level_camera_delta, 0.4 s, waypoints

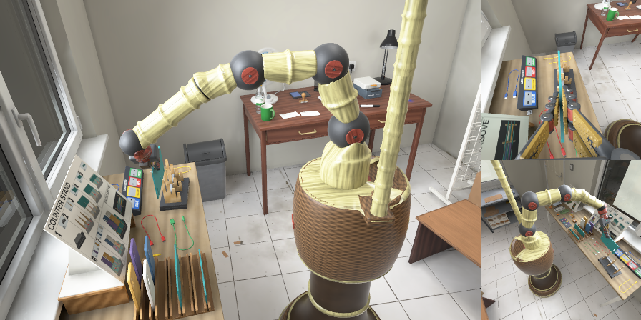R -369 672 1145, -4 70 71, 100 -1 6, 4. Base. Camera 871, -3 51 86, 100 6 0

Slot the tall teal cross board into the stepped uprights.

R488512651499500501496 B500500500
